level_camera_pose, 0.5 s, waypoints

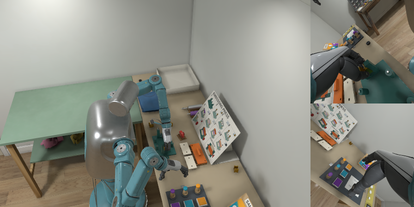R 51 1106 754, 0 100 0, 98 0 22, 96, tips 15 -12 123, 21 106 124, 4 106 125. L 32 1351 1144, -2 100 0, -22 -1 97, 17, tips 15 -30 124, 24 -62 125, 7 -62 125. Base. Camera 1423, -2 65 76, 100 3 0
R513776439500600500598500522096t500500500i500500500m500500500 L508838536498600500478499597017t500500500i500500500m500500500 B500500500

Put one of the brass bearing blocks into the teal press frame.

L508844536498600500477499597002t501492498i500503499m499505498
